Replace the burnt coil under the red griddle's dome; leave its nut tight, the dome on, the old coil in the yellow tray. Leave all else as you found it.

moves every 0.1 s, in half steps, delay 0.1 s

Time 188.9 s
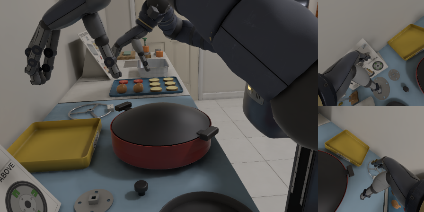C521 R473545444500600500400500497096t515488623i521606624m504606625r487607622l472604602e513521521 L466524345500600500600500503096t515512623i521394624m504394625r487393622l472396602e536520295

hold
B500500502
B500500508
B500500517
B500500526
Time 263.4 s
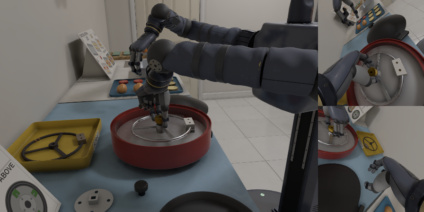C521 R483554475500600500425500433036t516521624i523573626m506573625r490540566l479539560e528525565 L494574407500600500538500407038t521485625i523432624m506430624r490457555l478459551e569529344

L469498522500464500500t492494499
L482496531500464502500t495490499
L498496532500464502500t499489499e504466504
L512496527500466500500t504489499e510460501
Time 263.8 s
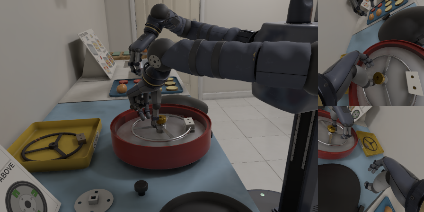C521 R482554475500600500425500433036t516521624i523573626m506573625r490540566l479539560e528525565 L489574411500600500561500421035t505481623i523432624m506430624r490457555l478459551e568524346

L525498518500464500500t510491500
L534500508500464500500t514497501
L535504490500464500500t514505502
L528506472500462500500t510511503
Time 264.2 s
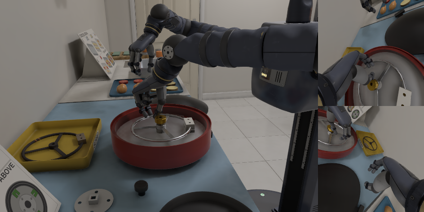C521 R482554476500600499425500434036t516521624i523573626m506573625r490540566l479539560e528525565 L494573413500600500579500439020t517466622i523432624m506430624r490457555l478459551e572517344

L513504459500462500500t504512502
L499502458500464500500t499512502e520478493
L484500461498464500500t495509501e510478503
L474500466498464500500t493506501e499482508
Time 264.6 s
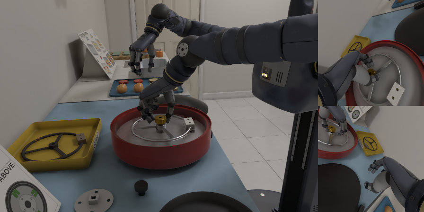C521 R483554475500600500425500434036t516521624i523573626m506573625r490540566l479539560e528525565 L495573405500600500593500463036t524482625i523432624m506430624r490457555l478459551e576512343

L467500476500464500500t492500500e487484517
L465500488500464500500t491494500
L468500504498464500500t493489499
L475498518498464502500t497487499
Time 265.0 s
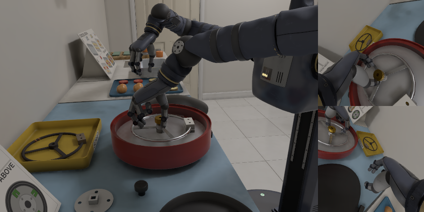C521 R483554475500600500425500433036t516521624i523573626m506573625r490540566l479539560e528525565 L489574401501600500599499489040t510486625i523432624m506430624r490457555l478459551e573509347

L488496527500464502500t502487499
R500500504 L502498532500464500500t508489500
L516500529500464500500t512495500e484474535
L531502522498464500500t513504502
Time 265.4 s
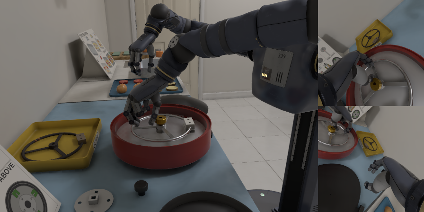C521 R482555475500600500425500433036t516521624i523573626m506573625r490540566l479539560e528525565 L487573406500600501599500516018t509464621i523432624m506430624r490457555l478459551e568505354

R502498500 L540504505498464500500t510511503
L541504487498464500500t505515503
L532504470500464498500t499514502
L523502461500464498500t495512501
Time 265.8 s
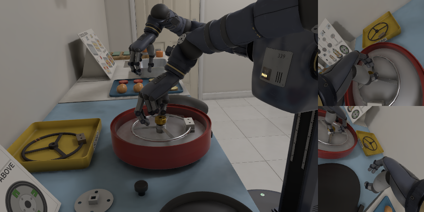C521 R482554476500600500425500434036t516521624i523573626m506573625r490540566l479539560e528525565 L494573405500600501591500541030t525476624i523432624m506430624r490457555l478459551e569501356

R500500498500498500500 L511502457498462498500t493507501e504490502
L499500458498462500500t491501500e497492510
R500500500 L484500467498464500500t491495499e487496517
R500500500 L475500476498466500500t493490499e478500525
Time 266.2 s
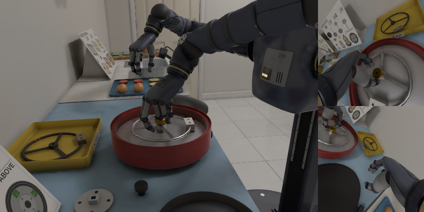C521 R483554475500600500426500433036t516521624i523573626m506573625r490540566l479539560e528525565 L495573397500600500577500564043t514489625i523432624m506430624r490457555l478459551e568500357

L472500492500464500500t497487499e472502534
L476500506500464500500t502487499
L483500521500464500500t507490500
L492500532500464500500t510495501
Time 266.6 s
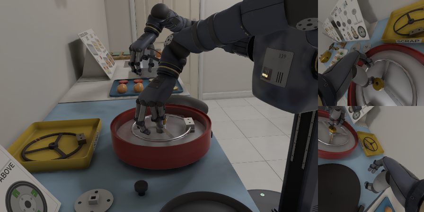C521 R483554475500600500426500433036t516521624i523573626m506573625r490540566l479539560e528525565 L491573396500600500557500582024t507471622i523432624m506430624r490457555l478459551e563501365

R498500504 L506502536498464500500t511502502e469510542
R500500504500502500500 L522504535498464498500t509509502e474518528
L536504524500464498500t505514503
R502498498500500500500 L541504511500466498500t499516503
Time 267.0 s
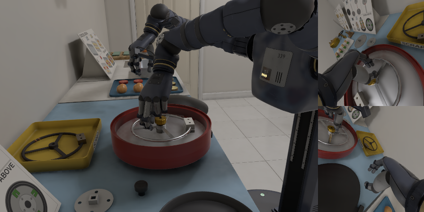C521 R482555476500600500425500434036t516521624i523573626m506573625r490540566l479539560e528525565 L493573402499600500533500594022t523468623i523432624m506430624r490457555l478459551e558503371

L532502502500480498500t494514502
Lt492510501
L506500498t490504500
Lt490499499
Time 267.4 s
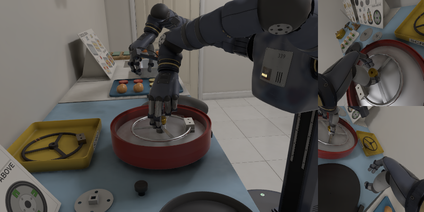C521 R482554475500600500425500433036t516521624i523573626m506573625r490540566l479539560e528525565 L497573402500600500524500597039t519485625i523432624m506430624r490457555l478459551e557503371

L502500500498500500500t492496499
Lt495494499
L500500500500500500500t498494499
Lt499493499
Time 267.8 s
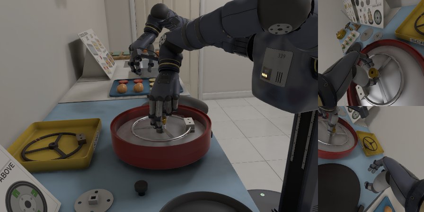C521 R482554475500600500426500433036t516521624i523573626m506573625r490540566l479539560e528525565 L497573402500600500524500597037t511483624i523432624m506430624r490457555l478459551e557503371

L502500498t501492499
L509500491
L517500483t502491499
R502500498 L516502475t501490499
L508500468t502490499
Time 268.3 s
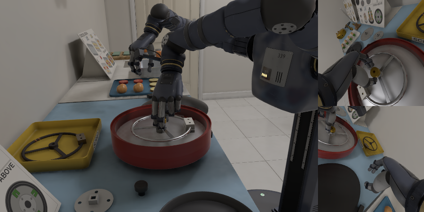C521 R482554475500600500426500433036t516521624i523573626m506573625r490540566l479539560e528525565 L500574400500600500525500597035t512481624i523432624m506430624r490457555l478459551e559503368

L496500468t503490499
L486500471t504491499
L477500480t505493500
L473500488t505496500
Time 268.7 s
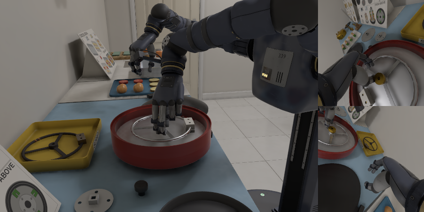C521 R483554475500600500426500433036t516521624i523573626m506573625r490540566l479539560e528525565 L498574394500600500525500597026t512472623i523432624m506430624r490457555l478459551e560503366

L470500500t506499500
L471502512t505503501
L478502523t504506501
L488500527t502507501
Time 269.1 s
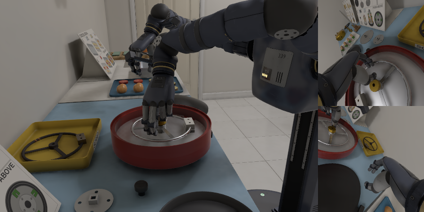C521 R482554475500600500426500433036t516521624i523573626m506573625r490540566l479539560e528525565 L492574395500600500524500597022t517469623i523432624m506430624r490457555l478459551e558505369

L500500532t501509501e490496523
L508500531t499511502e495492520
L518500525t496511502
L527500518t495510501
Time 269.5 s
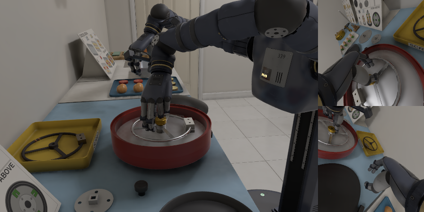C521 R482554475500600500425500433036t516521624i523573626m506573625r490540566l479539560e528525565 L493574401500600500524500597030t521476624i523432624m506430624r490457555l478459551e556504373

L532500506t493507500
L532500496t492504500
L528500502t492500500
L517498511t494496499
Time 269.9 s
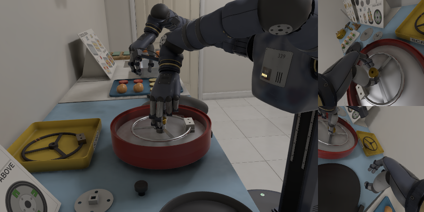C521 R483554475500600500426500433036t516521624i523573626m506573625r490540566l479539560e528525565 L499574402500600500524500597037t514484625i523432624m506430624r490457555l478459551e558503371

L499496514t500495500i500499501r500502502l500501502
L485494511t502495500i500498501m500499501r500501503l500501503
L488496507t503497500i500497501r500502507l501502506
Ll500500504
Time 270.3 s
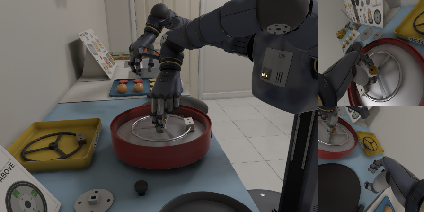C521 R482554475500600500426500433036t516521624i523573626m506573625r490540566l479539560e528525565 L498573405500600500524500597034t514478625i523430625m506429625r490459559l478460554e557503373

Ll500500502
Lr500500502l500500502
Lt501496500i500504500m500504500r500500504l501501503
L500500500500504500500t501495500i500505500m500505500r500500503l501501503
L500500498500508500500i500505500m500505500
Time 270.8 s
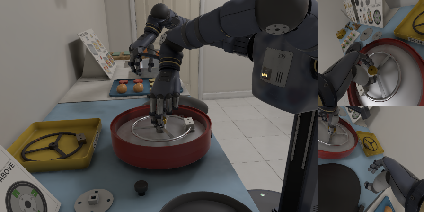C521 R482554475500600500426500433036t516521624i523573626m506573625r490540566l479539560e528525565 L498573405500600500525500597030t515476624i523431625m506431625r490460565l478461558e557503373

L500498498500512500500t500496500i500505500m500505500
L500498500500518500500t500501500i501500500m500505500
L500500500500526500500i500499500m500503500
L500500500500538500500t500491498i499505498m500503498r500500499e518492475
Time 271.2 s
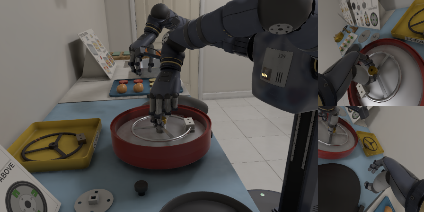C521 R482554475500600500426500433036t516521624i523573626m506573625r490540566l479539560e528525565 L498573404500600500536500593026t515475625i524433626m506435626r490460566l479461559e559503370

L500500502502568500500t501483496i499509498m500505497r500500497l500500497
L500500502502596500500t501485497l501500497e549500427
L500500500502608500500t501485496i499509498m500507497r500500497
L500500502500608500500t502486496r500500497l501499497
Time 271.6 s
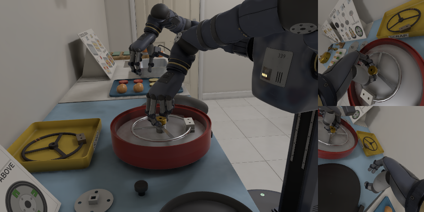C521 R483554475500600500426500433036t516521624i523573626m506573625r490540566l479539560e528525565 L498573404500600500580500560023t515473624i524434626m506436625r490460563l479461557e568503356

L500500502500602500500t501485496i499510497e553530429
L500500502502596500500t500483495i499511497m500508497r500500497
L502500504502590500500t498481494i498513496m500508497r500499497l500500498
L502500504502584500500t496480494l500500498
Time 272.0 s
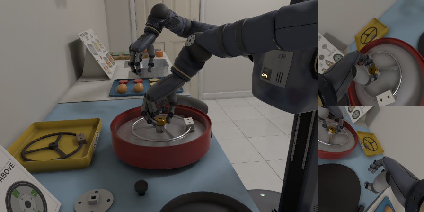C521 R482554475500600500426500433036t516521624i523573626m506573625r490540566l479539560e528525565 L497573404501600500600499490022t520473624i524434626m505437624r490460560l479460554e577511343

L502500504500578500500t494481494m501509497r500499497l500499498e510538477
L502498500500554502500m500510496
L502498500502524500500t491481494r500499498l500499499
hold
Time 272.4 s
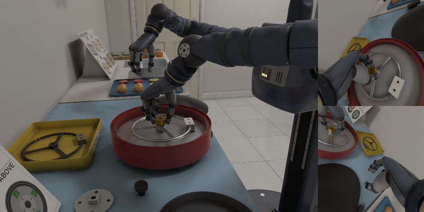C521 R482554475500600500425500433036t516521624i523573626m506573625r490540566l479539560e528525565 L497573405500600500585500447021t523472624i523435625m505437625r490459557l479459552e578517339

L502498500500502500500t488481494r499499499l500499499
hold
Lt487481494r500499499
L502500500500504500500
